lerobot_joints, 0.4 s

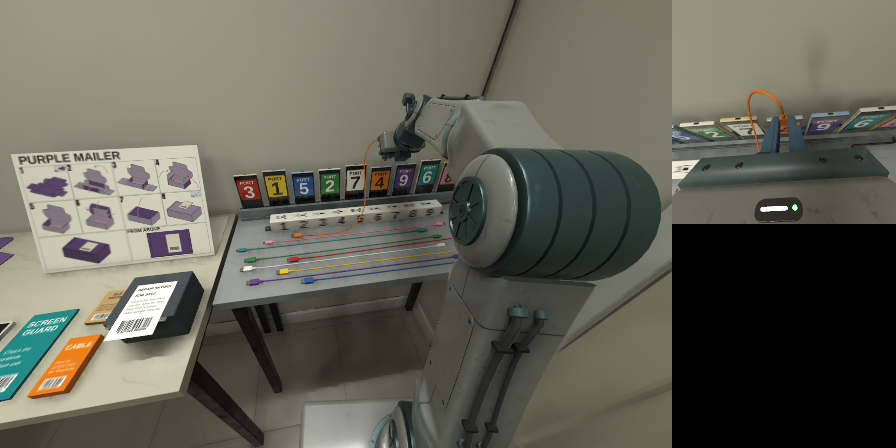R joints 7 8 -1 89 21 34 -27, 672 -32 212, 77 11 -63, 14 -99 0, 11. Torso joints 219. Head -2 38. Camera 10 147 464, 79 -3 -61, -3 -100 0
{"j1.pos": 6.7, "j2.pos": 8.2, "j3.pos": -0.7, "j4.pos": 89.2, "j5.pos": 21.3, "j6.pos": 34.4, "j7.pos": -27.5, "grip.pos": 10, "t1.pos": 219.1, "pan.pos": -1.9, "tilt.pos": 37.8}

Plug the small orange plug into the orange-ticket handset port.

{"j1.pos": 6.1, "j2.pos": 11.4, "j3.pos": -0.6, "j4.pos": 86.1, "j5.pos": 21.1, "j6.pos": 33.0, "j7.pos": -26.3, "grip.pos": 0, "t1.pos": 219.2, "pan.pos": -1.9, "tilt.pos": 37.8}
